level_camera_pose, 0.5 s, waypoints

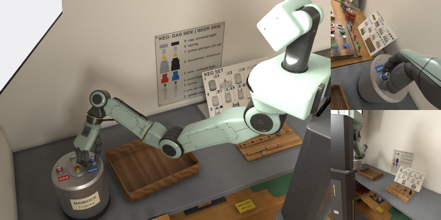R -330 1093 1004, 0 100 1, -54 1 -84, 30, tips 20 31 148, 31 80 150, 8 81 150, -13 48 80. Base. Camera 2115, -2 64 77, 100 3 0
R417773501500600501446501416030t500500500i500500500m500500500r500500500 B500500500

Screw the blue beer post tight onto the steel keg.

R417773501500600501473501404006t500508501i500491500m500492501
